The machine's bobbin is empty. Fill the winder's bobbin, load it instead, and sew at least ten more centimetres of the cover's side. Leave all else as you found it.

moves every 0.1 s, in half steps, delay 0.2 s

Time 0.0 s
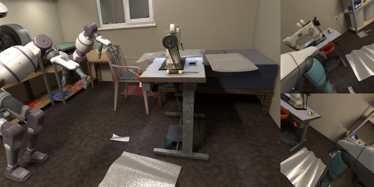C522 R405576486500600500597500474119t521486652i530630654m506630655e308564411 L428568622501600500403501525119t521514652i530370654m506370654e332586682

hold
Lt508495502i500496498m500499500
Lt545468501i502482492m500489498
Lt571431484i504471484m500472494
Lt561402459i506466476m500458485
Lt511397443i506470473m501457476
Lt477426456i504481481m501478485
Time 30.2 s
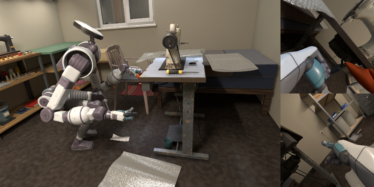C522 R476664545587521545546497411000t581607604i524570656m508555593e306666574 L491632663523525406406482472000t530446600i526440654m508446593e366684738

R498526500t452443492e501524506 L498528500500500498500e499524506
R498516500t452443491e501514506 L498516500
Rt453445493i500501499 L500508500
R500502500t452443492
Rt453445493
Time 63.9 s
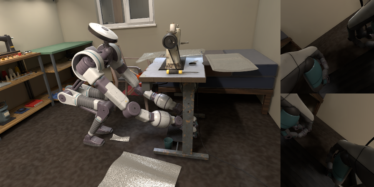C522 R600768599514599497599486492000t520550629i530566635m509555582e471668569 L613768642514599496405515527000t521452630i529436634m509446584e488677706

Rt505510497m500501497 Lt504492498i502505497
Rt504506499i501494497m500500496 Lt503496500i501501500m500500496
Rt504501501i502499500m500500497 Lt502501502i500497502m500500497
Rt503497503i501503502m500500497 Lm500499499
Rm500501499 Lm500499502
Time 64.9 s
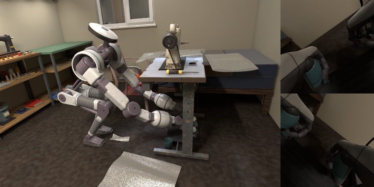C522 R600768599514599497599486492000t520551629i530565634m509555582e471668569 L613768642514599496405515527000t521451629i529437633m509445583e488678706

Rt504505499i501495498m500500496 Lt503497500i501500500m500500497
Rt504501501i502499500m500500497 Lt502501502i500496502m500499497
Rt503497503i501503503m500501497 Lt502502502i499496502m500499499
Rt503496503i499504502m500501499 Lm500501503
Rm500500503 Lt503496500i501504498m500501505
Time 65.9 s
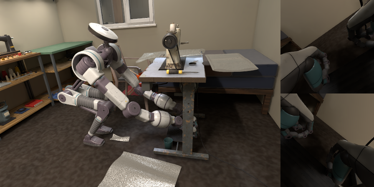C522 R600768599514599497599486492000t520551629i530564633m509555583e471668569 L612768642514599496405515527000t521451629i530439632m508445582e488678706

Rt504500501i502500500m500500497 Lt502501502i498495502m500499497
Rt503497503i501503502m500501497 Lt502501502m500499501
Rm500501500 Li500498501m500500504
Rm500500503 Lt503498501i501502499m500501506
Rt503500502i500498499m500499506 Lt504491498i502509496
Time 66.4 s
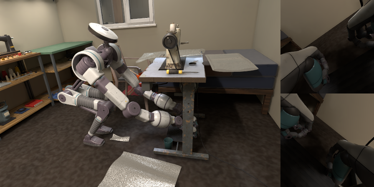C522 R600768599514599497599486492000t520551629i530565634m509556578e471668569 L613768642514599496405515527000t521452630i529434634m509444578e488678706

Rt504505499i502492495 Lt505486495i502513492m500500501
Rt505510496i503487492m500500501 Lt504489496i500509494m500500496
Rt504506499i500493496m500500496 Lt503493498i500503498
Rt504502500i501498499 Lt503498500i501499500m500500497
Rt503498502i501502502m500500497 Lt502502502i500496502m500499497
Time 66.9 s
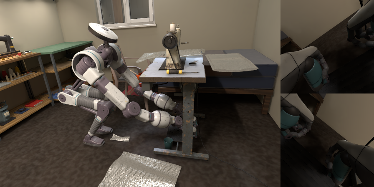C522 R600768599514599497599486492000t519551629i528563632m509555583e471668569 L612768642514599496405515527000t521451630i528438633m509445581e488678706

Rt503496503i499504503m500501498 Lm500499500
Ri499503502m500501501 Lt502501502i500498501m500500503
Rm500500504 Lt503496500i501504498m500501506
Rt504502502i501496498m500499505 Lt504490497i502510494m500501504
Rt504508498i501490494 Lt504486495i502513492m500500501
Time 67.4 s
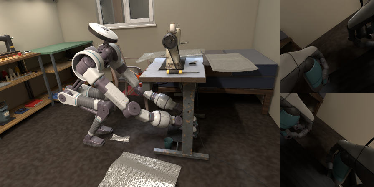C522 R600768599514599497599486492000t520550629i530566635m509556580e471668569 L613768642514599496405515527000t521452630i529434635m509445580e488677706

Rt505511496i501487492m500500499 Lt504490497i500507496m500500496
Rt505508498i500491495m500500496 Lt503494499i499502499
Rt505504500i500497499 Lt503499501i499498501m500500497
Rt504500502i498502502m500500497 Lt502502502i496494503m500499497
Rt503496503i496506503m500501497 Li498496502m500499501
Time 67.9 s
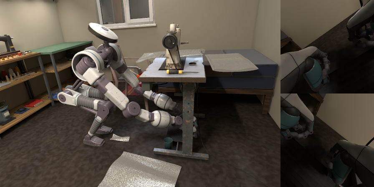C522 R600769599514599497599486492000t520552629i533560632m509555581e470668568 L612768642514599496405515527000t521451630i532439632m509445579e488678706

Rm500501501 Lt502501502m500500504
Ri499501501m500500504 Lt503496500i501504498m500501506
Rt504499503i500499500m500499505 Lt504490497i502510494m500501503
Rt504504500i501493496m500499504 Lt505486495i502513492m500500499
Rt505508498i502490494m499500500 Lt504489497i499507496m500500496
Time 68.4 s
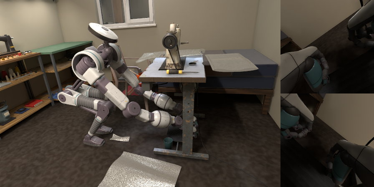C522 R600768599514599497599486492000t520551629i529566635m509555581e471668569 L613768642514599496405515527000t521452630i530436634m509445583e488678706

Rt504504501i501494497m500500496 Lt503494499i498502499
Rt503500503i497500501 Lt503498501i499498501m500500497
Rt503497504i495504503m500501497 Lt502501502i497495502m500499497
Rm500501501 Lt502501502i499497502m500499501
Ri499501500m500500503 Lt502501502m500500504
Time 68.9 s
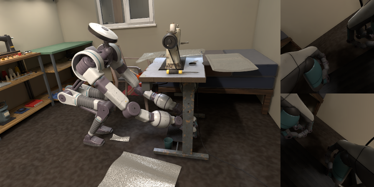C522 R600768599514599497599486492000t520551630i531563634m509555579e471668569 L612768642514599496405515527000t521451630i530437633m509445579e488678706

Rm500499504 Lt503497501i501503499m500501506
Rm500499504 Lt504491498i502509495
Ri500499500 Lt504486495i502513492m500499500
Lt504489496i500509494m500500496
Lt503493498i500503498m500500496
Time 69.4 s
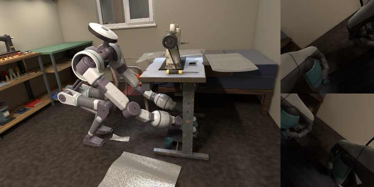C522 R600768599514599497599486492000t520551630i529566635m509554584e471668569 L612768642514599496405515527000t522451630i531438633m509445584e488678706

Lt503498500i501499500m500500497
Lt503502502i501496502m500499497
Rt503499503m500500501 Lt502502502m500499500
Lm500500503
Lt503497501i500502499m500501505
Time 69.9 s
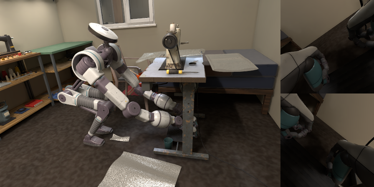C522 R600768599514599497599486492000t520551630i529565635m509554585e471668569 L613768642514599496405515527000t521452630i530435634m509444578e488678706

Lt504491498i501509495m500501504
Ri500499499 Lt505486495i502513492m500500501
Lt504489496i500509494m500500497
Lt503493498i500504498
Lt503498500i501499500m500500497
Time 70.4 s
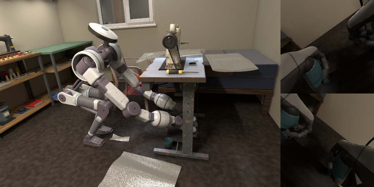C522 R600768599514599497599486492000t520551630i529565635m509554585e471668569 L612768642514599496405515527000t521451630i528438633m509445583e488678706

Lt502501502i500496502m500499497
Lt502502502m500499500
Lt502501502i500498501m500500503
Lt503497500i501503498m500501505
Lt504490497i502509494
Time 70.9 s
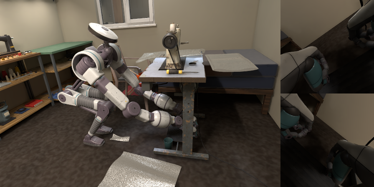C522 R600768599514599497599486492000t520551630i529565635m509554585e471668568 L613768642514599496405515527000t521452630i529434635m509444579e488677706

Lt504486495i502513492m500500499
Lt504488496i500509495m500499497
Ri500498500 Lt503493498i500504498m500500496
Lt503497500i501500500m500500497
Lt503501502i501496502m500499497
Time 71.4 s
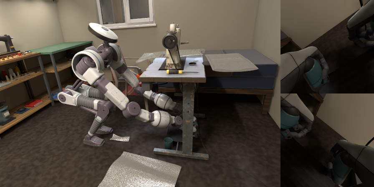C522 R600768599514599497599486492000t520551630i529565635m509554585e471668568 L612768642514599496405515527000t521451630i529438633m509445580e488678706

Ri500499499 Lt502502502i499496502m500499499
Lm500500503
Lt503497500i501503498m500501506
Lt504490497i502510494
Lt505486495i502513492m500500501
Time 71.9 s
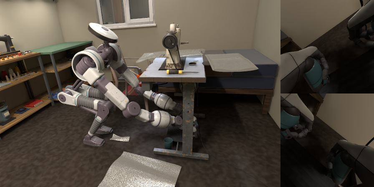C522 R600768599514599497599486492000t520551630i529565635m509554585e471668569 L613768642514599496405515527000t521452630i529435634m509445581e488677706

Lt504488496i499509495m500499497
Lt503492498i499504498
Lt503496500i501500500m500500497
Lt503501502i501496502m500499497
Lt502502502i499496502m500500499
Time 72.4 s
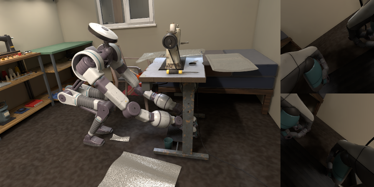C522 R600768599514599497599486492000t520551630i529565635m509554585e471668569 L612768642514599496405515527000t521451630i530438633m509444580e488678706

Lm500501502
Lt503497500i501503498m500502505
Lt504490497i502509495m500501504
Lt505486495i502513493m500500501
Lt504488496i500509495m500499497
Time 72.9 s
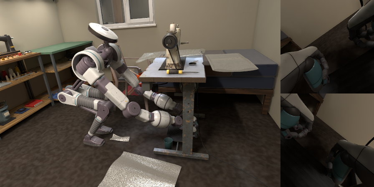C522 R600768599514599497599486492000t520551630i529565635m509554585e471668569 L613768642514599496405515527000t522451629i531437633m509445582e488678706

Lt503492498i500504498
Lt503497500i501500500m500500497
Lt503501502i501496502m500499497
Lt502502502i499496502m500500499
Lm500500503
